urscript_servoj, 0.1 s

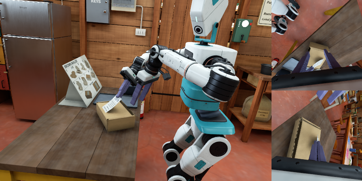R joints 79 27 -87 104 -118 44 -43, 513 94 144, 37 66 -65, 64 33 70, 0. L joints 98 72 -85 130 92 -80 24, 406 235 189, 28 -20 -94, 57 82 0, 60. Torso joints 323. Base. Camera 408 1081 541, 1 -94 -34, -100 -4 8
servoj([1.3752, 0.4749, -1.5159, 1.8214, -2.0569, 0.7596, -0.7512]) # right
rq_move(254) # right
servoj([1.7104, 1.2578, -1.4773, 2.2674, 1.6108, -1.3913, 0.4227]) # left
rq_move(135) # left
set_torso([0.323])
set_base([0.000, 0.000, 0.0000])

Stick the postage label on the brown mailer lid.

servoj([1.3205, 0.5036, -1.5281, 1.8684, -2.1583, 0.7338, -0.7062]) # right
rq_move(255) # right
set_base([0.000, 0.000, 0.0006])
